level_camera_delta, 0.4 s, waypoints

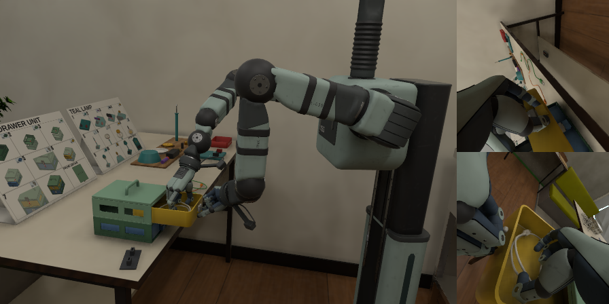R -118 441 944, -1 100 0, -55 -1 -84, 26, tips 14 13 91, 13 66 92, 5 37 62, -8 34 55. L -57 441 926, -78 61 10, -13 -1 -99, 8, tips 13 -23 104, 13 -51 106, 6 -37 56, -9 -35 50. Base. Camera 1323, 1 27 96, 100 -4 0

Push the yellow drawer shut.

R500447500500500500499t500500500i500500500m500500500r500500500 L500500500500500500492t499494499i500505499m500500500r500501499 B500500500
